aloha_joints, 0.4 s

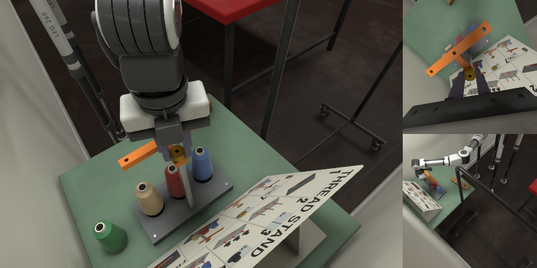R joints -35 104 93 63 -104 -94 -15, 879 32 1051, 0 0 -100, 23 97 0, 25. Torso joints 674. Base. Camera 1108 -9 1379, -58 22 -79, 43 90 -7
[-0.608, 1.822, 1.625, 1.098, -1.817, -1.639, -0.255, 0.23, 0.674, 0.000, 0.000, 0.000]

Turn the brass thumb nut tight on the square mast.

[-0.607, 1.787, 1.576, 1.098, -1.761, -1.669, 0.659, 0.00, 0.673, 0.000, 0.000, -0.001]
